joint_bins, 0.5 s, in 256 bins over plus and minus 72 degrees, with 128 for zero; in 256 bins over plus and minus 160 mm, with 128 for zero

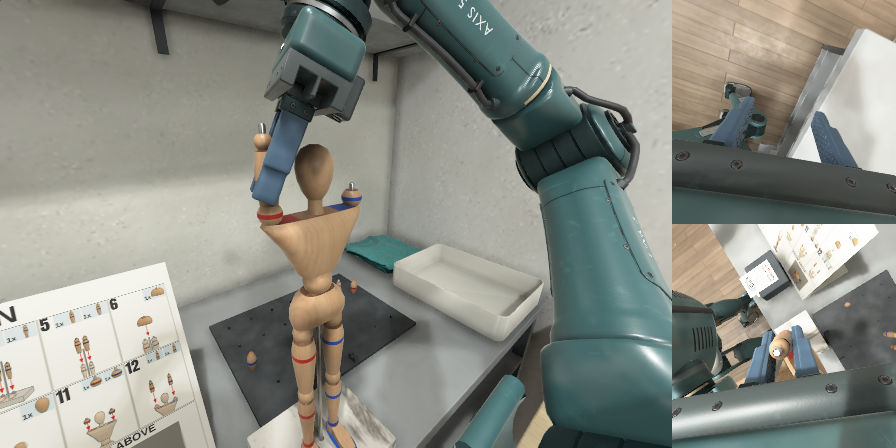R joints 142 53 -88 102 -42 98 -4, 324 -167 412, 14 39 -91, 93 -36 -1, 19. L joints 126 4 99 126 -115 -61 -25, 182 511 101, 1 0 -100, 99 10 1, 66. Torso joints 294. Base. Head -40 20. Camera 101 -60 463, 72 -60 -34, -64 -77 0

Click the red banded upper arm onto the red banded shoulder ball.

128 128 128 128 128 128 128 69 128 128 128 128 128 128 128 152 128 128 128 128 128 128
